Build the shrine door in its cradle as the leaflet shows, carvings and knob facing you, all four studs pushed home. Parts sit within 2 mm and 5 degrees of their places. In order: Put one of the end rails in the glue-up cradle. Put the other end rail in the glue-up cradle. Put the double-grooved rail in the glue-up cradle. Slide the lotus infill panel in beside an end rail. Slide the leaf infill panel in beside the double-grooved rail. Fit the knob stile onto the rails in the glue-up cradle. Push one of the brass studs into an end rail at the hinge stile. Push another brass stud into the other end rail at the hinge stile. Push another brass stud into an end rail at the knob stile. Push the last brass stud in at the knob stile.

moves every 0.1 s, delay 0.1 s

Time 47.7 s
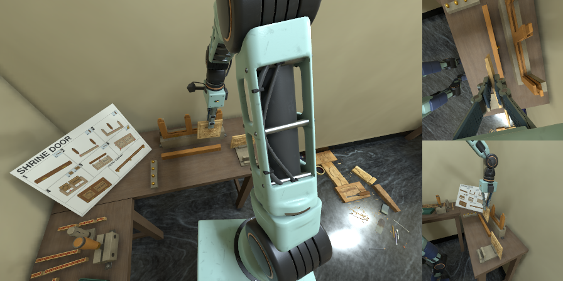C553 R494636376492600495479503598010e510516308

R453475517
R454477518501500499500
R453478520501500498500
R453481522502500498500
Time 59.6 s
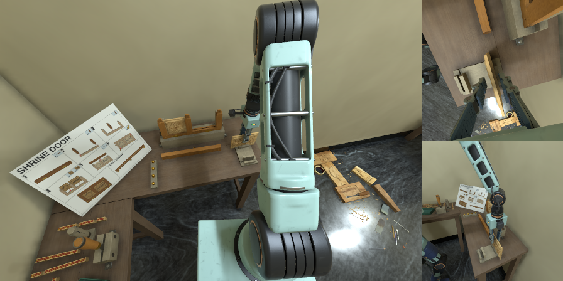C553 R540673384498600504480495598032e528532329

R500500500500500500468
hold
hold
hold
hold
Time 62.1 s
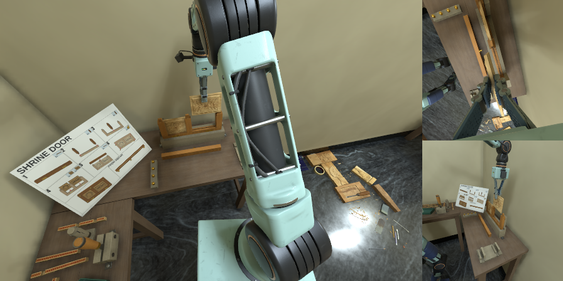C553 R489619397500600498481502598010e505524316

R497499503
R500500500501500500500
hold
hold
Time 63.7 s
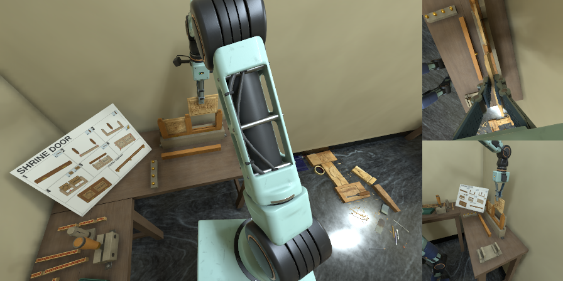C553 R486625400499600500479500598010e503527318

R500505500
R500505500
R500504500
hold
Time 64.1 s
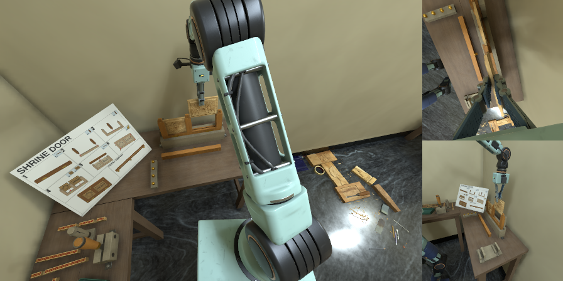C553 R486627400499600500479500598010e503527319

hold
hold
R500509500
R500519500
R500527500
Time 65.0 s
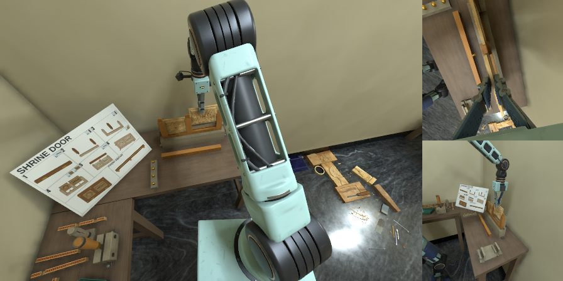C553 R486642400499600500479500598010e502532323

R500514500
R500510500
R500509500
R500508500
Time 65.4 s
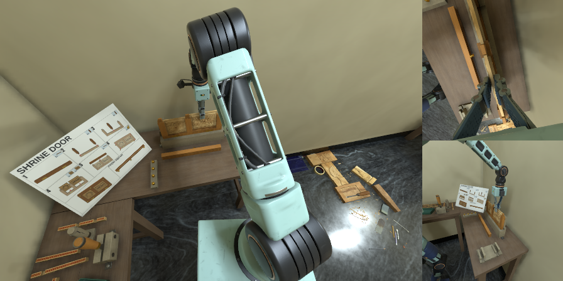C553 R486650400499600500479500598010e501535325

R500507500
hold
hold
hold
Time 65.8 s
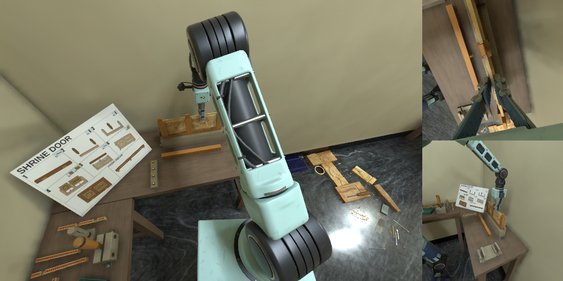C553 R486652400499600500479500598010e500537326

hold
R500502500500500500518
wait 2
R500500501
hold
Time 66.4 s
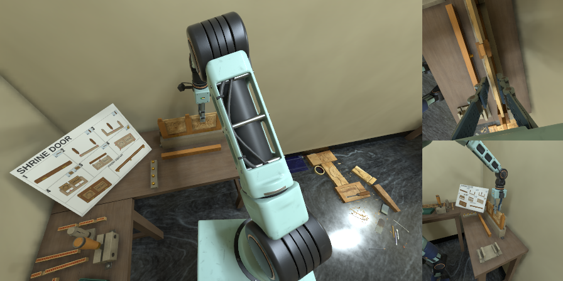C553 R486653400499600500479500598027e500537326

hold
R500494500
R500485499
R501474493500500500512
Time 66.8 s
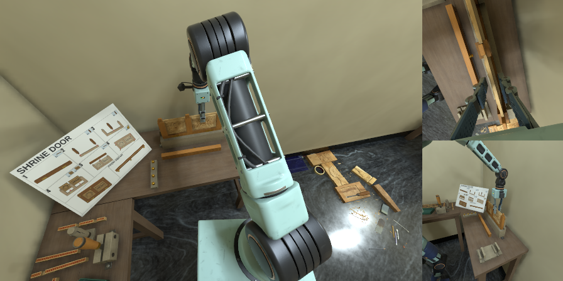C553 R486652400499600500479500598028e501536326

R502467483
R498476470
R490498460498501499500
R482520460497501499500
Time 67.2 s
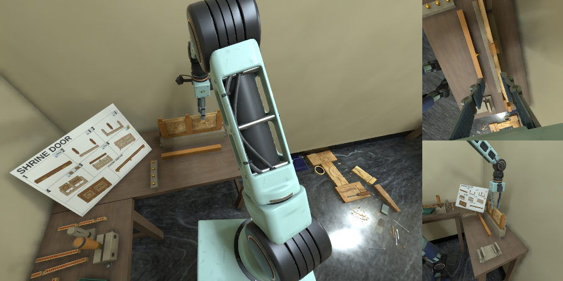C553 R486641393499600501479499598040e502527318

R478534468497501499500
R477542475497501499500
R477546483
R479549488
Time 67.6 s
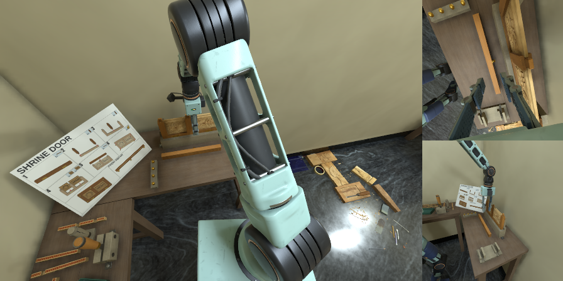C553 R478653378500600497481503598040e496528315

R481550492501500500500
R486543497502501500500
R491533498503501501500
R496519500
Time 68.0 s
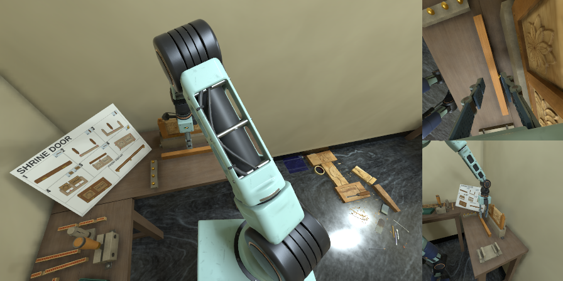C553 R470674374501600497482503598040e487539320

hold
R500501500
hold
R500500500
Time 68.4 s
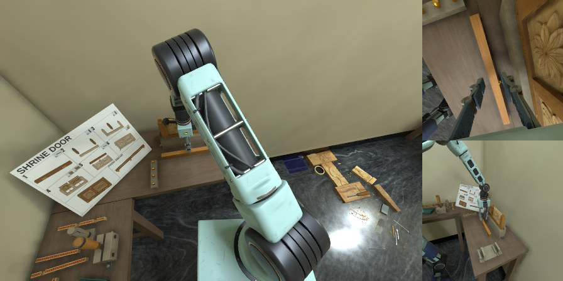C553 R469679374500600499482501598040e486542321

R500504500501500500500
R501510500501499500500
R502517500
R502522500
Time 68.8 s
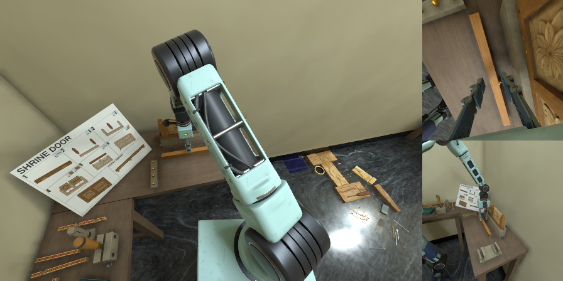C553 R469680374500600500482500598040e486543322

R501523500
R500519500
R499513500
R499505500
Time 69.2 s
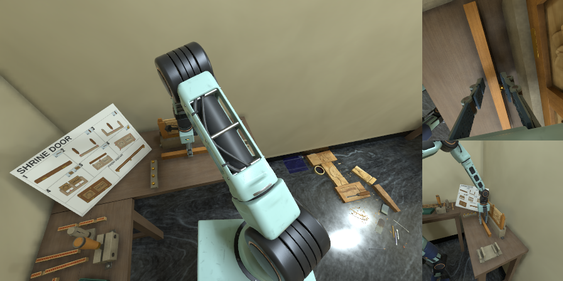C553 R470690374501600500481500598040e485549326

hold
hold
R500500500500500500470
hold
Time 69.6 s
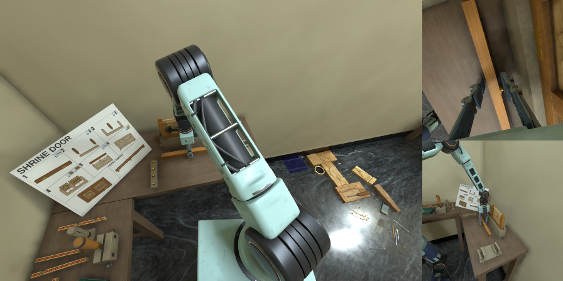C553 R469692374500600500481500598040e484550326

hold
hold
hold
hold
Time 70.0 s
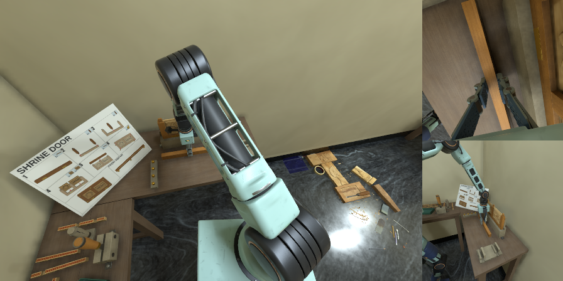C553 R469692374500600500481500598022e484550326

hold
hold
R500490500
R500478500501499500500
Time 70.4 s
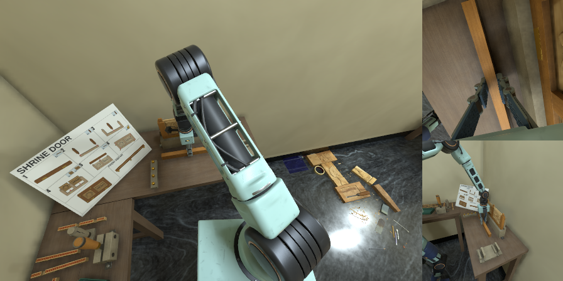C553 R469692374500600500481500598021e485550326

R501463498503496497500
R502453496505493493500
R501447494507492491500
R502448491506492492500
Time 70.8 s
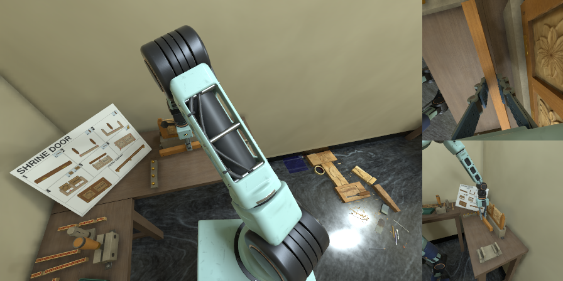C553 R470675373506600506474496596021e484539318

R502458490503490494500
R501467492501486495500
R501472493500483495500e509482485
R501474494500482495500e511483487
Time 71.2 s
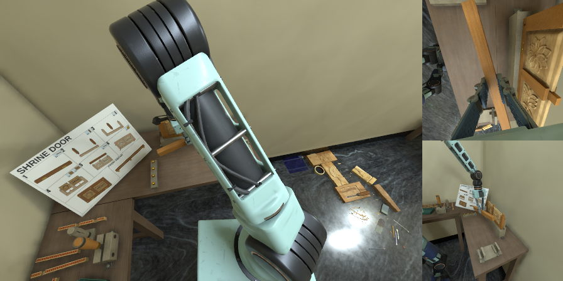C553 R470659370512599512459493591021e483527303

R501473493499482495500
R500474492498482496500
R499474493498482496500
R499475494498482496500
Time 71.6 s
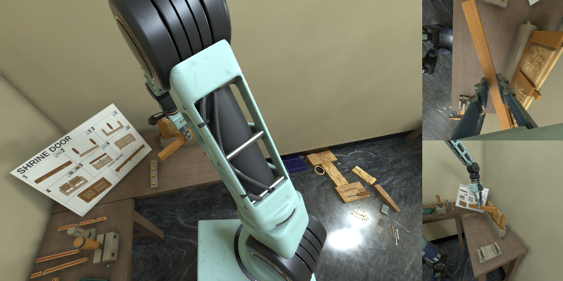C553 R471647367514598515435498576021e488519297

R499476494497482497500
R499476494497482497500
R499477495497482497500
R498478496497483497500
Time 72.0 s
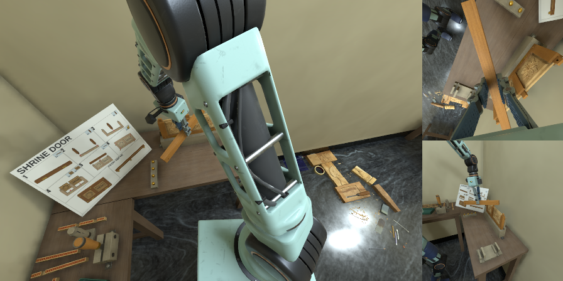C553 R470637364515598516417504555021e494514293

R498479497497483497500
R497480498497482498500
R497481500496482499500
R497483501496482499500
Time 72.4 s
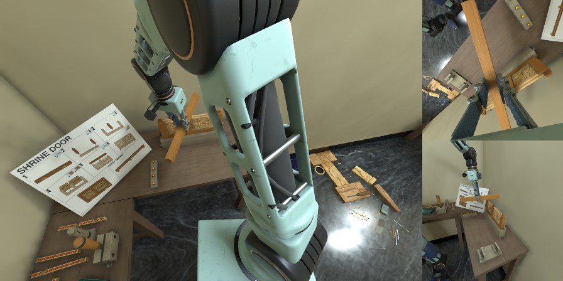C553 R469626363514598515404509527021e499510290

R497485502496482499500
R497486504496482499500
R498489505496483499500
R497491507496482500500
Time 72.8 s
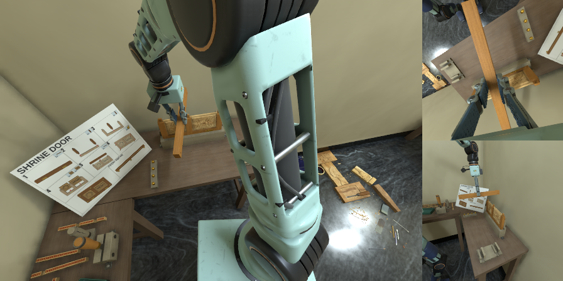C553 R468620364511599512401512499021e503509291

R497493508497482500500
R499494509497482500500
R499496510497482501500
R499497512497482501500
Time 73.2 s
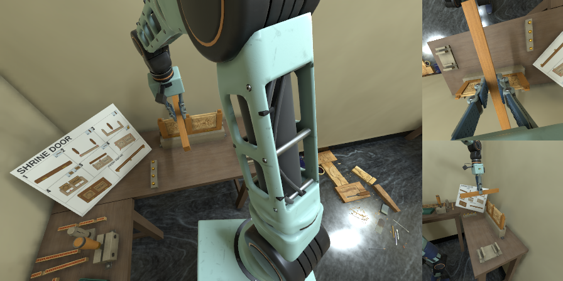C553 R467617367508599510405511471021e505510294

R500499513497482501500
R500501514497482501500
R501502514498482502500
R502503515498482502500
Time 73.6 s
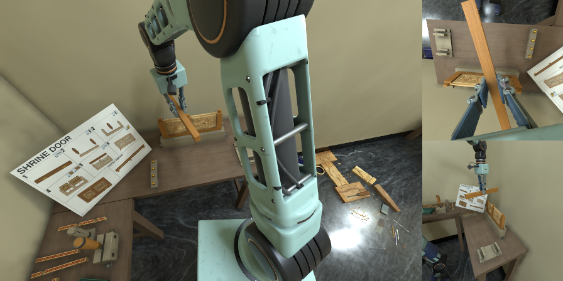C553 R467617373504600506416507446021e506512299

R502504515498482502500
R502506516498481501500
R503507515499482501500
R504507514499482501500
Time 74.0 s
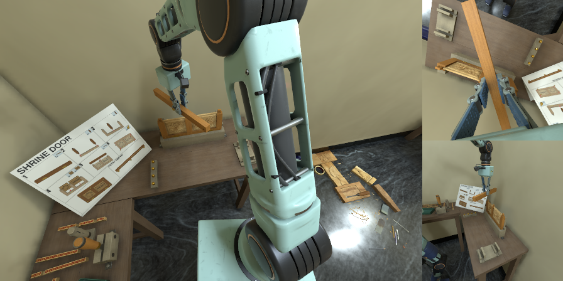C553 R468620380501600503435503424021e508516306

R505507514499481502500
R505508515499481502500
R505508514500482501500
R505508513500482501500
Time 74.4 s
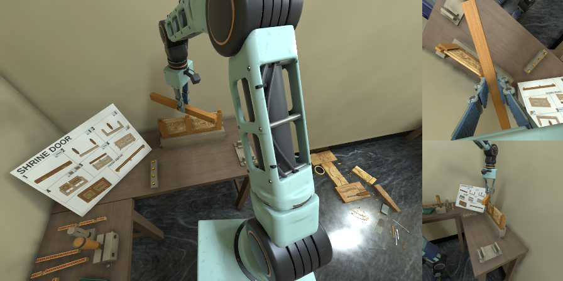C553 R469623386498600501459500409021e510520313

R505508512500482501500
R505508512500482501500
R505509511500482500500
R505509511500481500500
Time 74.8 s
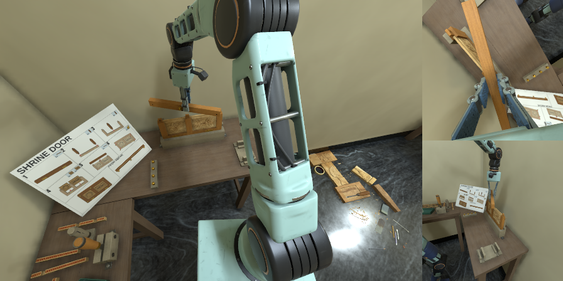C553 R472627391496600500486499401021e512524318

R508513513500483500500
R509517515500485499500
R508518513501487498500
R505516508501488497500
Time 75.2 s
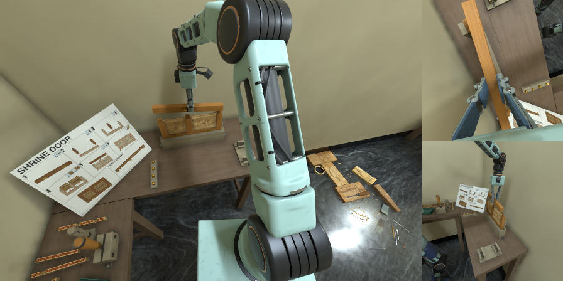C553 R475633397498600498511499401021e514530325

R503509503501493498500
hold
hold
R500499500500500500500
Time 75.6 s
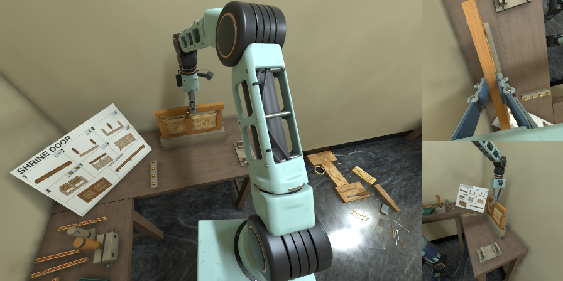C553 R476637399500600499519499402021e513532327

hold
hold
hold
R499502499500499500500
R498504499
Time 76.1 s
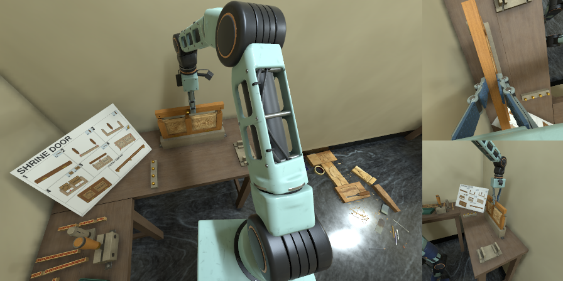C553 R476637399500600499520499402021e513533327

R497504499500499500500
R498504499500499500500
R499505499
R500505500
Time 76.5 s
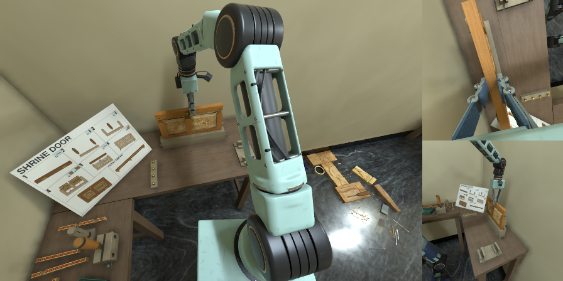C553 R475639398500600499521499402021e513533328

R500505500
R500507500
R501506500500500501500
R500505500
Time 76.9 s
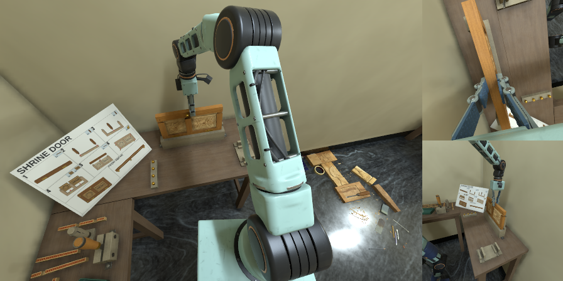C553 R475642398500600499521499402021e512534328

R500505500
R500505500
R500505500
R500504500
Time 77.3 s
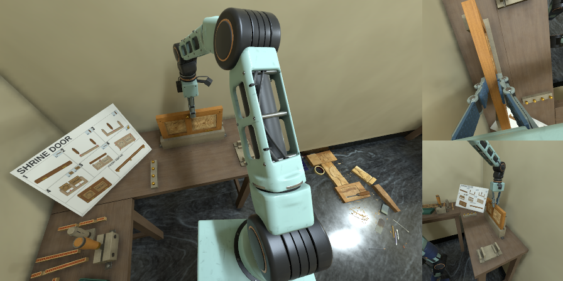C553 R475644398500600499521499402021e513535329

hold
hold
R500500500
hold
hold
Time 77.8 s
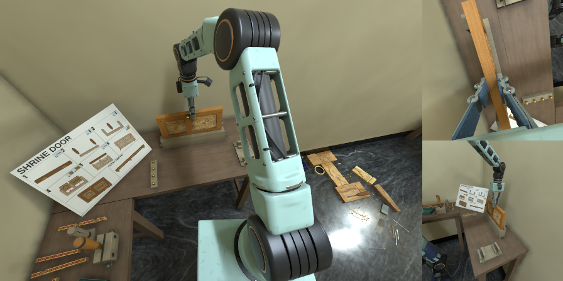C553 R475644398500600499521499402021e513535329

hold
R500500501500500500515
hold
hold
hold
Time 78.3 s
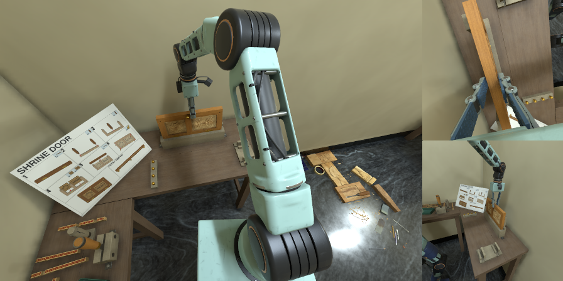C553 R475644398500600499521499402034e513535329

R500497499
R500489499
R498480494499498500490
R493475480498494500500
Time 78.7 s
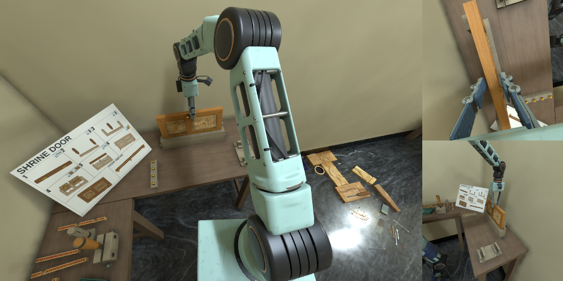C553 R475642398500600499521499402037e513534328

R485478467497490501500
R476491460496486502500
R469506460496484503500
R465518466496484503500
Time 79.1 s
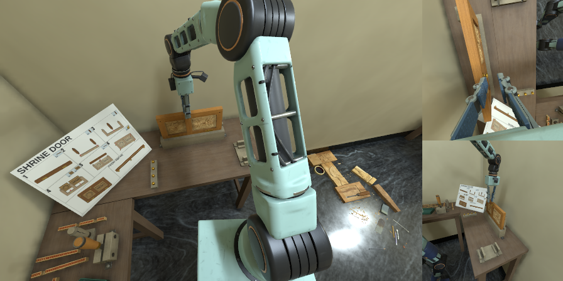C553 R469634386498600496535496406027e513527322

R463525471496484504500
R462531477497485504500
R462535480498485503500
R463536483499487503500
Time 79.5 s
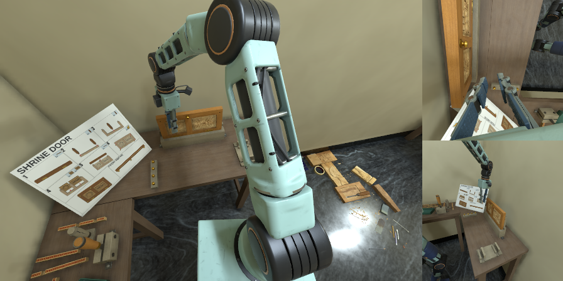C553 R453644373495599490557494418027e508531324

R463537485501488503500
R464538485501488502500
R466539484502487502500
R469540486503488501500
